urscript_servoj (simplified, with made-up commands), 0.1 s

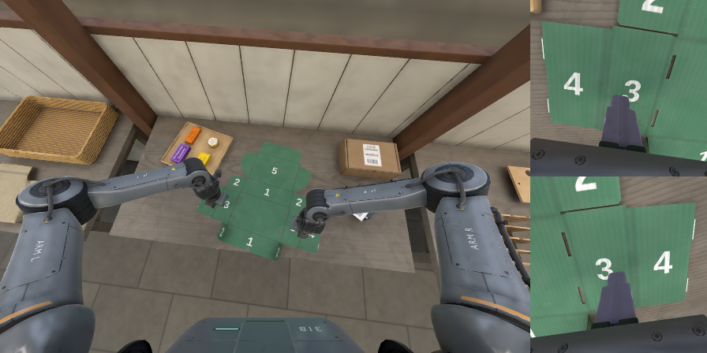R joints 74 31 -122 116 -57 -28 4, 283 -148 51, -2 1 -100, -26 -97 0, 0. L joints 69 39 -106 98 -63 -19 -54, 398 204 51, -2 0 -100, -36 -93 1, 0. Torso joints 773. Base. Head 0 69. Camera 216 0 840, 36 0 -93, 0 -100 0
right: servoj([1.2935, 0.5477, -2.1351, 2.0160, -0.9945, -0.4851, 0.0720])
right: rq_move(255)
left: servoj([1.1988, 0.6824, -1.8471, 1.7128, -1.1064, -0.3392, -0.9489])
left: rq_move(255)
set_torso([0.773])
set_base([0.000, 0.000, 0.0000])
set_head([-0.0007, 1.2001])

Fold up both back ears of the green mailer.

right: servoj([1.3347, 0.5512, -2.1474, 1.8817, -1.0016, -0.3713, -0.0544])
left: servoj([1.2198, 0.5529, -1.8513, 1.4945, -1.1331, -0.2986, -1.0214])
set_torso([0.774])
